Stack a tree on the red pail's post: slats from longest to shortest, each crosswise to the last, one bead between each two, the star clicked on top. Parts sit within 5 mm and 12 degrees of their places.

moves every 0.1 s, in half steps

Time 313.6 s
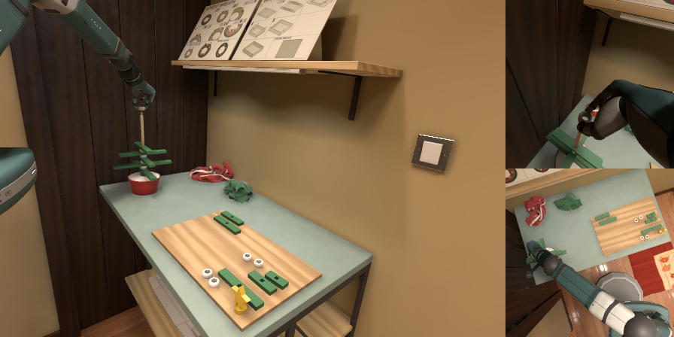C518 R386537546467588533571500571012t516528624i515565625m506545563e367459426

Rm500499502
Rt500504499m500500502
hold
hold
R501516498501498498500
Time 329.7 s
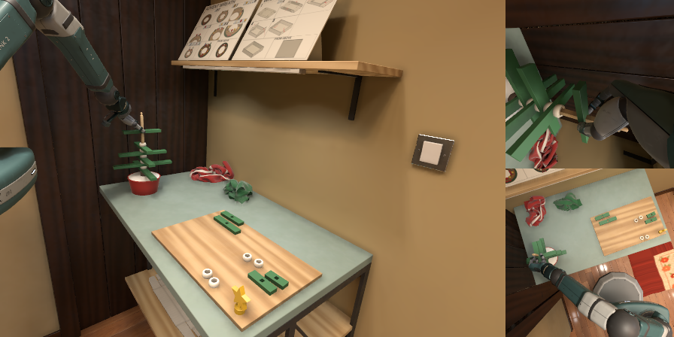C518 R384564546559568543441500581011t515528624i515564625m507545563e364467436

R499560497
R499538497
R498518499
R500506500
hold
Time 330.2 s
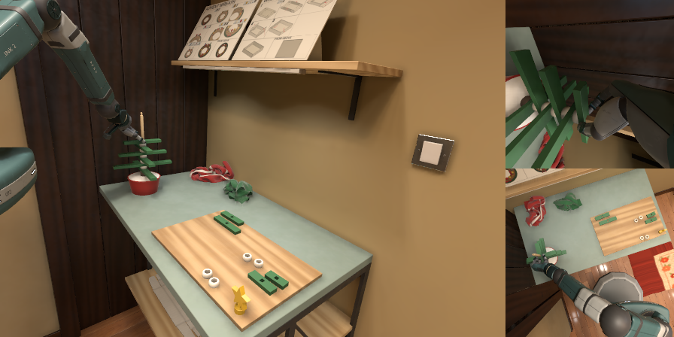C518 R384573546559568544441500580011t515528624i515564625m507545563e364471440

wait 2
Rt501508498i502492498
Rt500503500i500497500
Rt500499500i500501500
Rt500497500i500503500
Rt500496500i500504500
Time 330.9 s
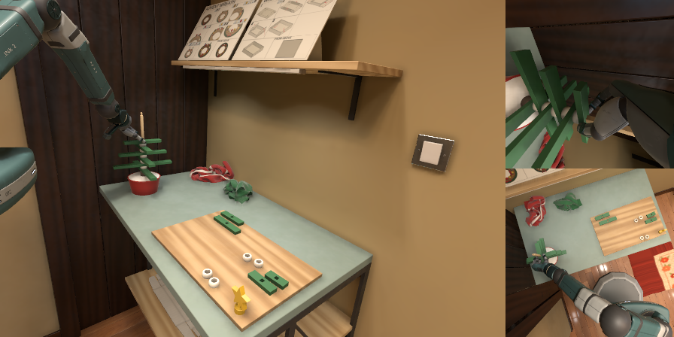C518 R384573546559568544441500581014t514527624i515566625m507545563e364472440

hold
Ri500503500m500499502
Rt501498500i500502500m500499506
Ri500502500
Rm499500506
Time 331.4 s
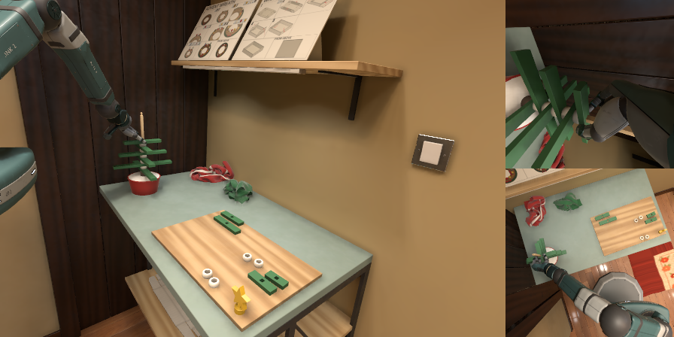C518 R384573546559568544441500581019t515523624i515570625m507544568e364472440

Rm499500506
hold
hold
R480482484500498500500t500498500i500502500m500500502
R466466466499496502500
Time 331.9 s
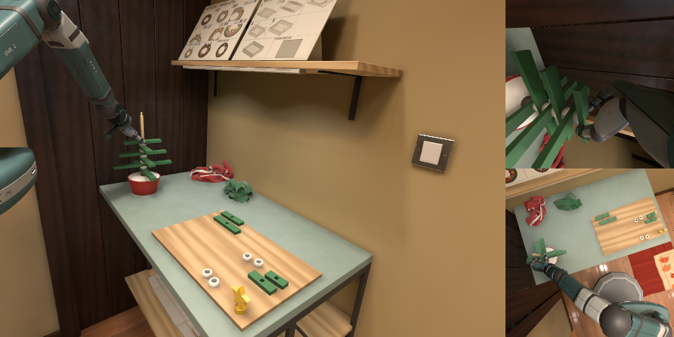C518 R383572545559568544440500580020t515523624i515572625m506544573e364470439

R478456438496502505500i500501500
R507462417491510512500
R543474401487522519500
R569486394485532522500
R584494390486538527500
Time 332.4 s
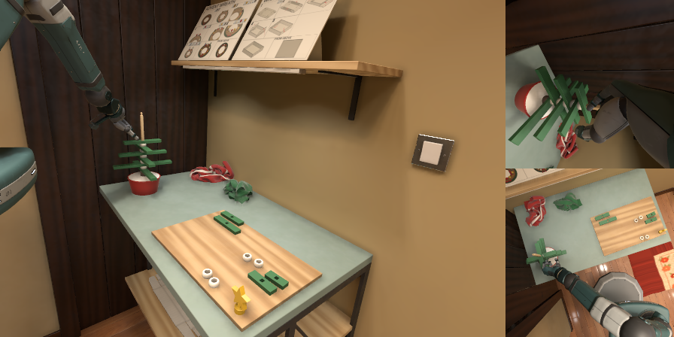C518 R387565523555577532450499587022t515521624i515573625m506543574e364457424

R586500389486542527500
R588508390488546527500
R590514390492548527500
R588520394494550528500
R583524397497552526500
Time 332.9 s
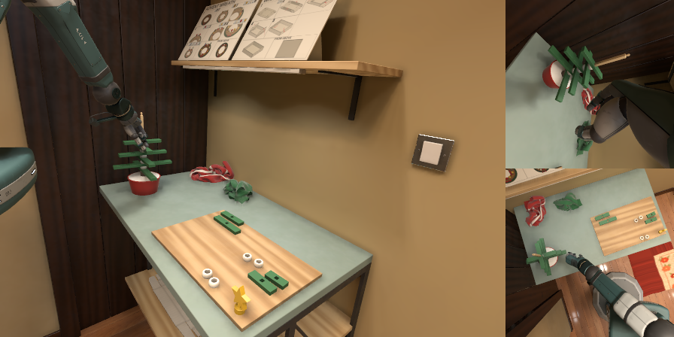C518 R406567496542591506488499599023t515521624i515573625m506543574e370451411

R582528400497552525500
R579534403500552523500
R577538407502552522500
R575542408505554521500
R571542411508554520500
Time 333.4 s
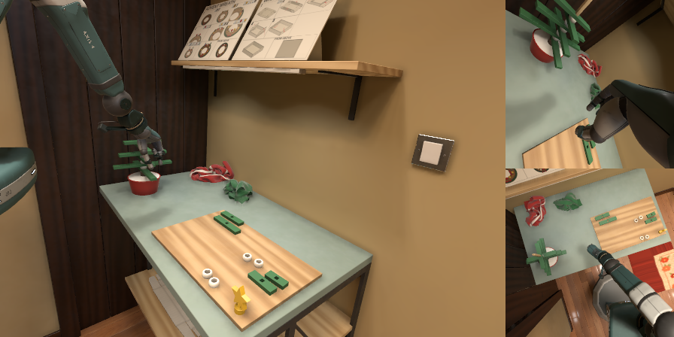C518 R423576472521597493533499594023t515521624i515573625m506543574e377451407

R570542411508554518500
R567542412509552516500
R567544412511554517500
R566542414512554515500
R564542413512554513500
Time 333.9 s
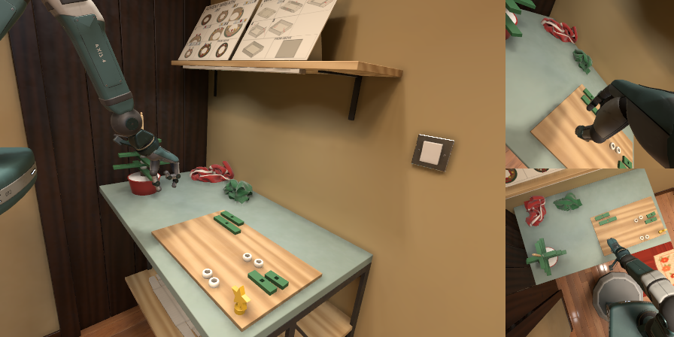C518 R438587451503600497572500569023t515521624i515573625m506543574e389455405

R563542412515554510500
R561542412516554508500
R563542412516554508500
R563542410517554506500
R562544408518554504500
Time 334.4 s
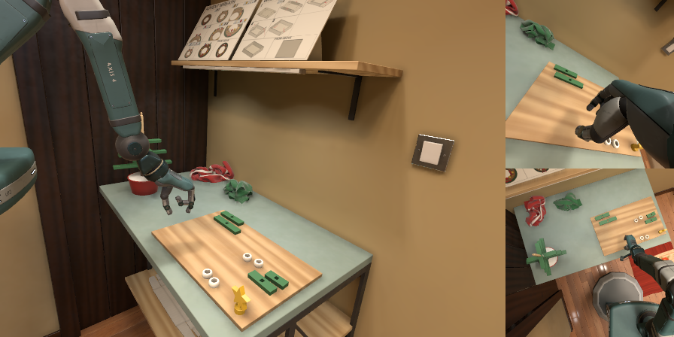C518 R452597432496599512596500530023t515521624i515573625m506543574e404462401

R560544407518554503500
R561546405521554501500
R562546402522554499500
R563548400520552497500
R563548400521550495500
